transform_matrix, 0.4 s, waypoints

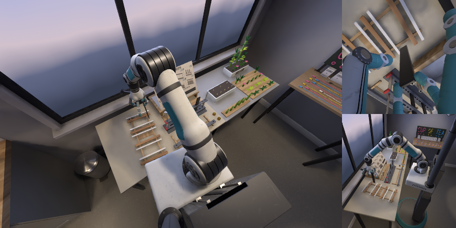R 643 132 259, 0 0 -100, 5 -100 0, 50, tips 0 -31 144, 100 -33 139, 23 27 146, -21 25 145, -100 -33 139. Base. Camera 8 160 1015, 50 -23 -83, -41 -91 0
matrix: 0.998 0.055 -0.002 0.643 0.055 -0.998 -0.005 0.132 -0.002 0.005 -1.000 0.259; gripper: 0.050; thumb: 0.000 -0.031 0.144; index: 0.100 -0.033 0.139; middle: 0.023 0.027 0.146; ring: -0.021 0.025 0.145; little: -0.100 -0.033 0.139
base: 0.000 0.000 0.000

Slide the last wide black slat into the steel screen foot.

matrix: 0.970 0.243 0.000 0.628 0.243 -0.970 -0.002 0.106 -0.001 0.002 -1.000 0.275; gripper: 0.028; thumb: 0.000 -0.026 0.142; index: 0.090 -0.029 0.145; middle: 0.015 0.021 0.143; ring: -0.014 0.019 0.143; little: -0.093 -0.030 0.144
